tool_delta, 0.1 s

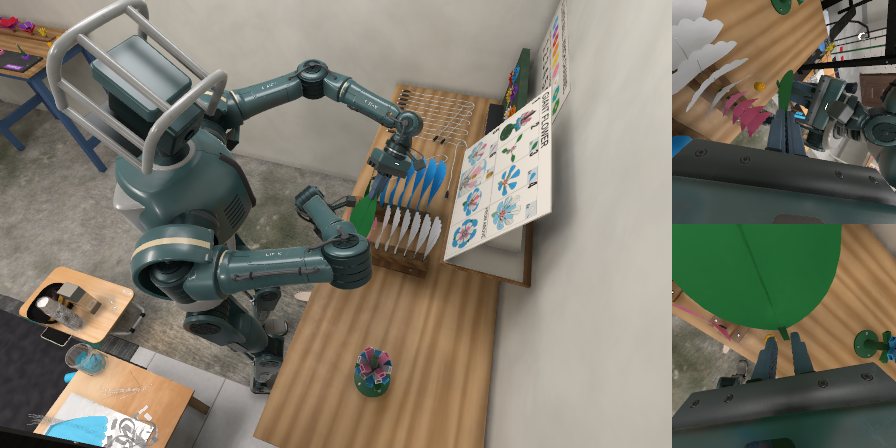R 1 908 592, 44 90 -6, 46 -28 -84, 20. L 79 789 674, -43 77 -48, -78 -58 -24, 1. Base. Camera 1877, -3 81 59, 100 3 0

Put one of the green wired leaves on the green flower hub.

R501500511500500500500 L500500500500500500499 B500500500
